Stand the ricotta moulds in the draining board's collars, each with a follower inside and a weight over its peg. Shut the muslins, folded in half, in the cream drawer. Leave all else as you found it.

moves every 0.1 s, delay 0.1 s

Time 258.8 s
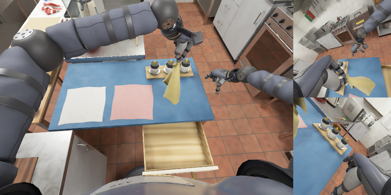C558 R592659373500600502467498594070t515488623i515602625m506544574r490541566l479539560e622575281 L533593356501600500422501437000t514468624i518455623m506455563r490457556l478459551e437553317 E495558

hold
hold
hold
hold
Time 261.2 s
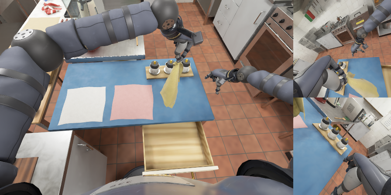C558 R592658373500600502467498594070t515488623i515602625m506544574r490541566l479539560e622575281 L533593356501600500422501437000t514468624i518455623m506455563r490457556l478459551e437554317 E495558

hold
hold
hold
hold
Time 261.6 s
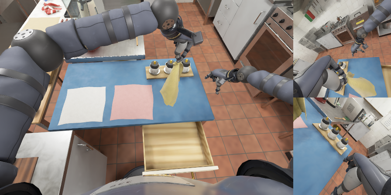C558 R592658373500600502467498594070t515488623i515602625m506544574r490541566l479539560e622575281 L533593356501600500422501437000t514468624i518455623m506455563r490457556l478459551e437554317 E495558

hold
hold
hold
hold
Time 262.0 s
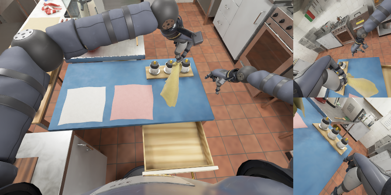C558 R592658373500600502467498594070t515488623i515602625m506544574r490541566l479539560e622575281 L533593356501600500422501437000t514468624i518455623m506455563r490457556l478459551e437554317 E495558

hold
hold
hold
hold
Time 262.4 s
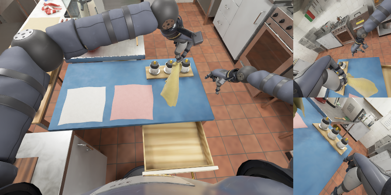C558 R592658373500600502467498594070t515488623i515602625m506544574r490541566l479539560e622575281 L533593356501600500422501437000t514468624i518455623m506455563r490457556l478459551e437554317 E495558

hold
hold
hold
hold
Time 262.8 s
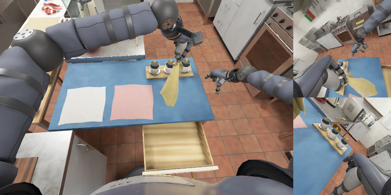C558 R592658373500600502467498594070t515488623i515602625m506544574r490541566l479539560e622575281 L533593356501600500422501437000t514468624i518455623m506455563r490457556l478459551e437554317 E495558

hold
hold
hold
hold
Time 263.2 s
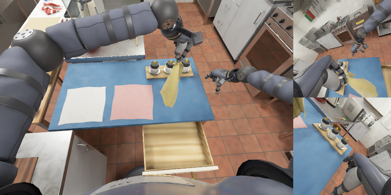C558 R592658373500600502467498594070t515488623i515602625m506544574r490541566l479539560e622575281 L533593356501600500422501437000t514468624i518455623m506455563r490457556l478459551e437554317 E495558

hold
hold
hold
hold
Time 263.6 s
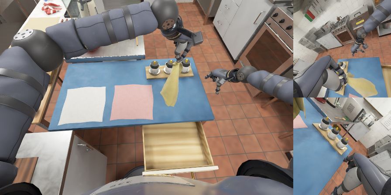C558 R592658373500600502467498594070t515488623i515602625m506544574r490541566l479539560e622575281 L533593356501600500422501437000t514468624i518455623m506455563r490457556l478459551e437554317 E495558

hold
hold
hold
hold
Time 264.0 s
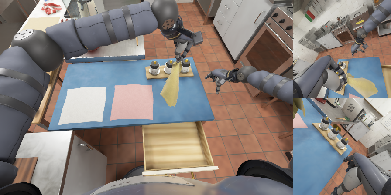C558 R592658373500600502467498594070t515488623i515602625m506544574r490541566l479539560e622575281 L533593356501600500422501437000t514468624i518455623m506455563r490457556l478459551e437554317 E495558

hold
R498497500499500502500t500503501i499497501
R496494500499501504500t500511501i499488500
R494490500498502505500t500512501i500489500
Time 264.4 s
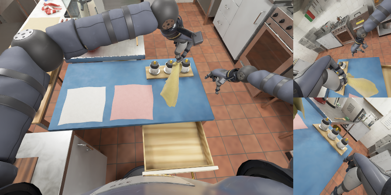C558 R592658373498600501467498594067t515490624i515600626m506544574r490541566l479539560e622575281 L533593356501600500422501437000t514468624i518455623m506455563r490457556l478459551e437554317 E495558

R492488499497503507500t500512500i500491499
R491485500497503509500t500511500i500489500
R489484499496504510500t500512500i500487500
R488484499496505511500t500512500i500488500
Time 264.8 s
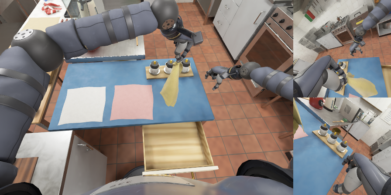C558 R588653372486599497471499596042t515506624i515584625m506544574r490541566l479539560e623574281 L533593356501600500422501437000t514468624i518455623m506455563r490457556l478459551e437554317 E495558

R486484499496505512500t500511500i500495500
R486485499497505512500t500509500i500495500
R486485499497505512500t501503499i501493499m500500499l500500499
R485487498497505512500t500499500i500497500m501500500
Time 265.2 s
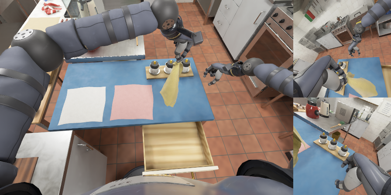C558 R582646372469595494479499598025t515519624i515574625m506544574r490541566l479539560e624573280 L533593356501600500422501437000t514468624i518455623m506455563r490457556l478459551e437554317 E495558

R484488498497506513500t500503499i500496499
R485490498498506513500t500515498i501487498m500500498r500500498l500500498
R485491498498506513500t500502500i500498500m499500500r500500501l500500501
R484492498498506513500t500498501i500505501
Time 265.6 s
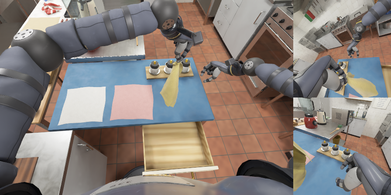C558 R574641371452587494487500599012t515527623i516564624m507543573r490540565l478539558e624573279 L533593356501600500422501437000t514468624i518455623m506455563r490457556l478459551e437554317 E495558

R483494498499506512500i499508501
R483494497500507512500m500500501
R483495496499507513500
R483496496499507512500
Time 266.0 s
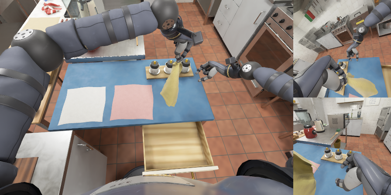C558 R567637370436577498497500600021t515522624i515572625m506543574r490541566l478539560e625575277 L533593356501600500422501437000t514468624i518455623m506455563r490457556l478459551e437554317 E495558

R483497495500506512500
R484498495501506511500
R485498495501506510500
R485498495501506509500
